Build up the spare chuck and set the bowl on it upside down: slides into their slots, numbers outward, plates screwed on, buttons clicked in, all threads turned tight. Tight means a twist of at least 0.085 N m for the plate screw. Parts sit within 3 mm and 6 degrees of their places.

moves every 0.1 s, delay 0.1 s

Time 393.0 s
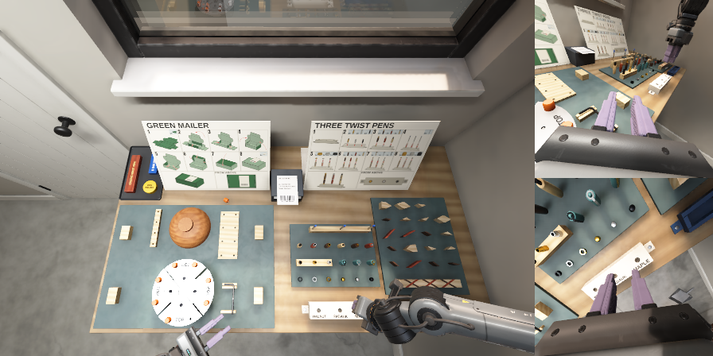C569 R571712225500600500589500454027e639601220 L471711216579518558559501419027e383630192 E500569

hold
hold
hold
hold
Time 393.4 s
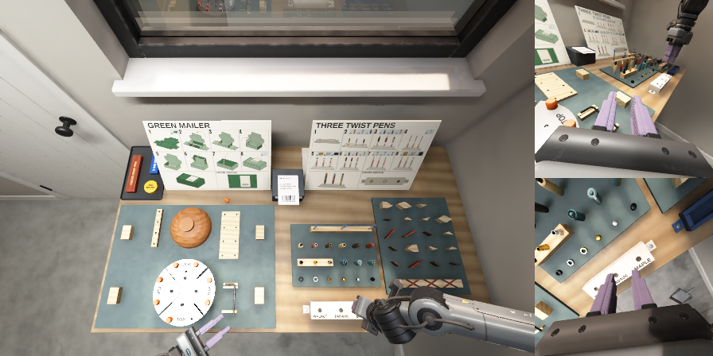C569 R571712225500600500589500454027e639601220 L470711216579518558559501419027e383630192 E500569

L500494503497499499500
L500490508492498498500
L498495520481496495500
L498503531470493492500
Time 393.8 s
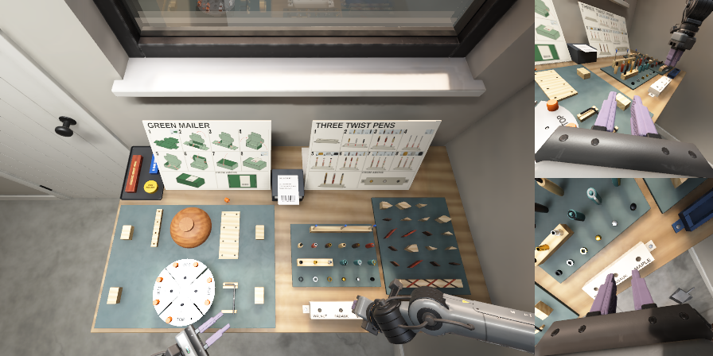C569 R571712225500600500589500454027e639601220 L470709221578524558561487422027e379626195 E500569

L498507539463489491500
L499510542460486491500
L498510544459483491500
L498510544460480491500
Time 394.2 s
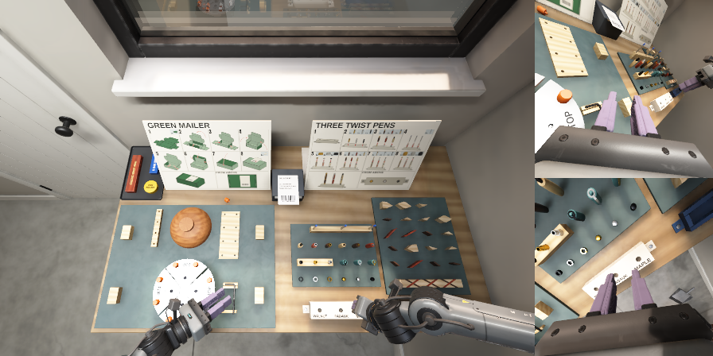C569 R571712225500600500589500454027e639601220 L469712239571546553569441458027e373621202 E500569

L497510542461478492500
L497510542462476493500
L497510543463473494500
L497510543465471495500
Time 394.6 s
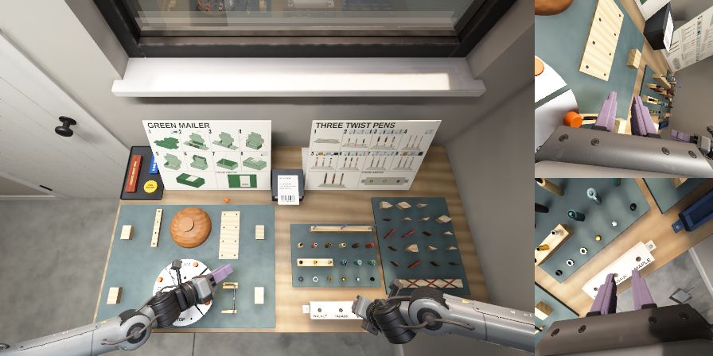C569 R571712225500600500589500454027e639601220 L468717258560567544564427524027e372620210 E500569

L497510542467469496500e509506525
L497510542468468497500e513509527
L497509543469466498500
L496509542471464499500
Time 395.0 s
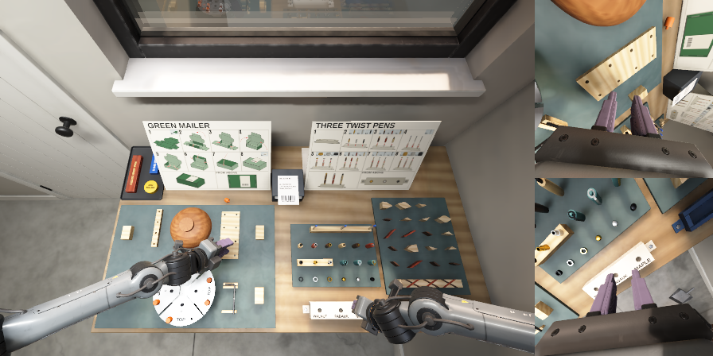C569 R571712225500600500589500454027e639601220 L467721277545583533534450579027e378624221 E500569

L496509541473463501500
L497509541475462502500
L497508542477460504500
L496508541478459506500
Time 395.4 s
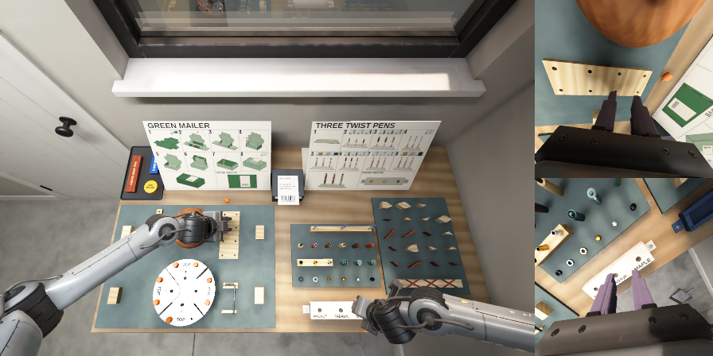C569 R571712225500600500589500454027e639601220 L465725295526594521481484597027e393633233 E500569

L496508541481459507500
L496508541483459508500
L496507538486461509500
L498506533490466509500
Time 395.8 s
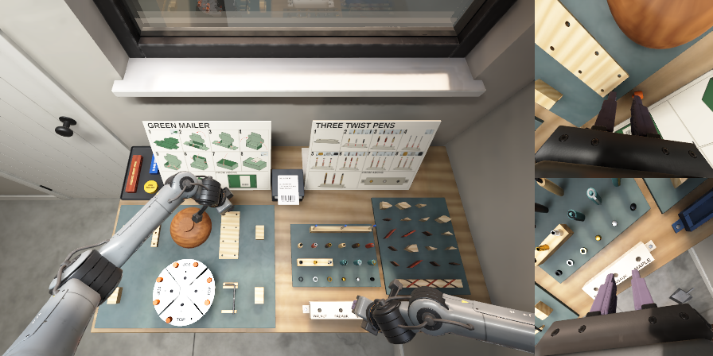C569 R571712225500600500589500454027e639601220 L463728313507600506428501570027e417636250 E500569

L499509520494478507500
L499510509497489504500
L498507503
hold
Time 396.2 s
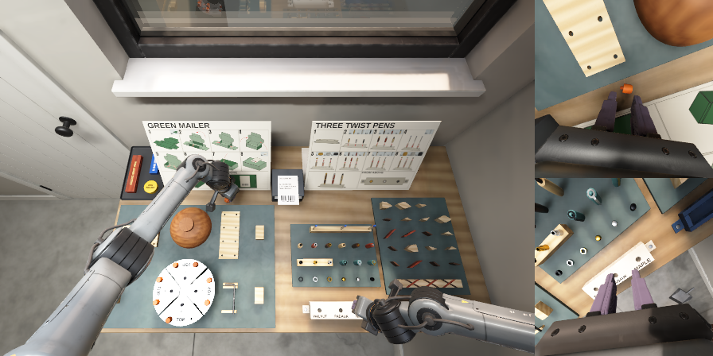C569 R571712225500600500589500454027e639601220 L463732319500600500415500552027e427633257 E500569

L499501500
L499501500500500500500
hold
hold
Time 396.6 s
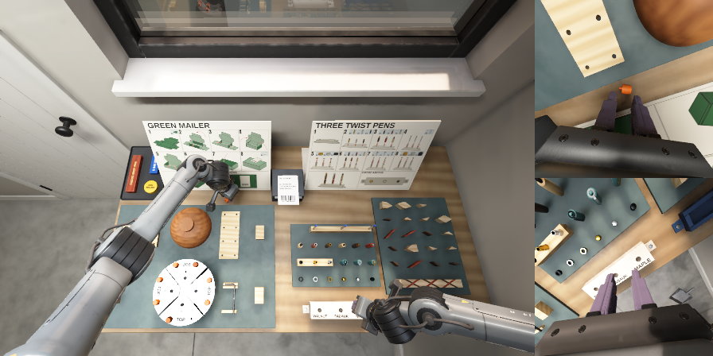C569 R571712225500600500589500454027e639601220 L462732319500600500415500552027e427633257 E500569

L500504499
L500509499
L500514499
L500515500
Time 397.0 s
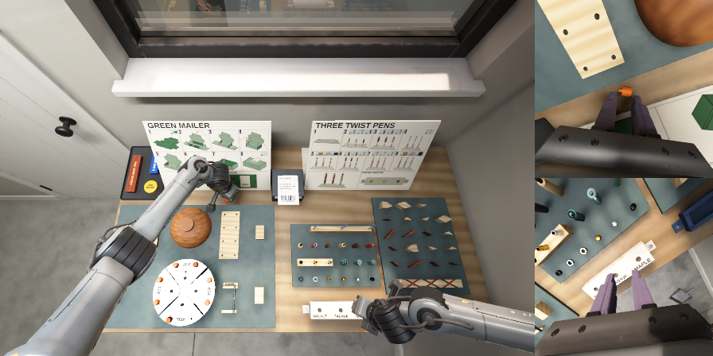C569 R571712225500600500589500454027e639601220 L462736319500600500415500552027e429633257 E500569

L500512500
L500507500500500500473
L500503501
L500501500
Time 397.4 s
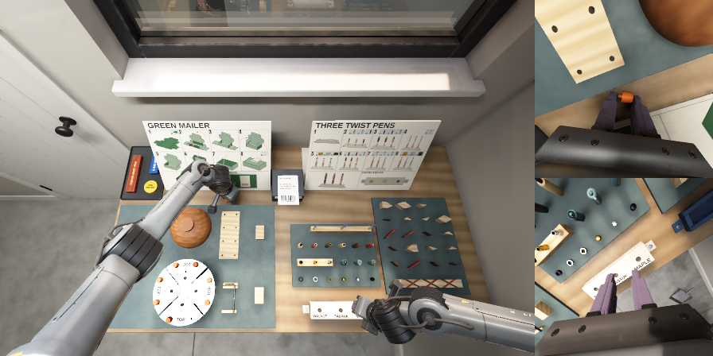C569 R571712225500600500589500454027e639601220 L462739319500600500415500552027e432633258 E500569

L500500500
hold
hold
L500499500
L500493500
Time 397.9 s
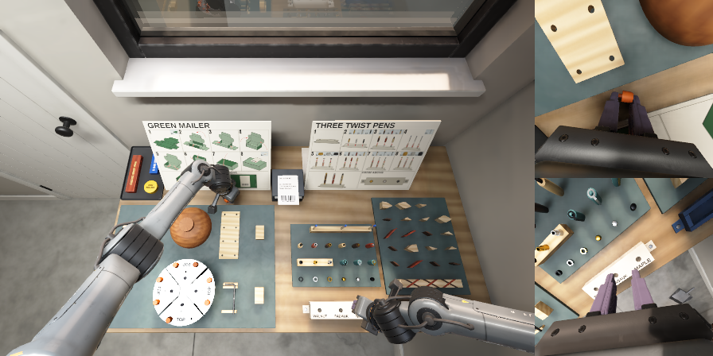C569 R571712225500600500589500454027e639601220 L462739319500600500415500552021e432633258 E500569

L500485500
L503478498
L507476495
L521486486
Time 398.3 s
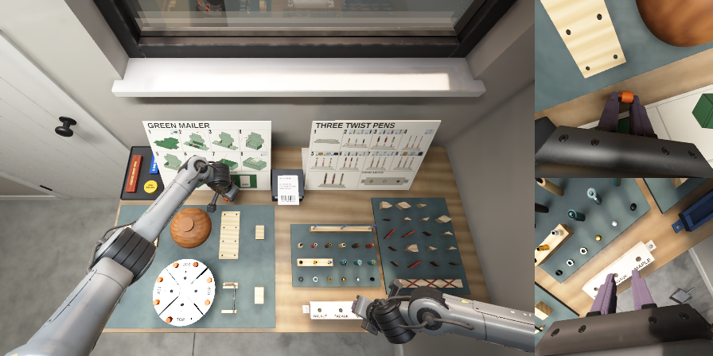C569 R571712225500600500589500454027e639601220 L464730318500600500415500552021e427634256 E500569

L534498478
L545506471
L546510471e518510490
L536513477e516506494
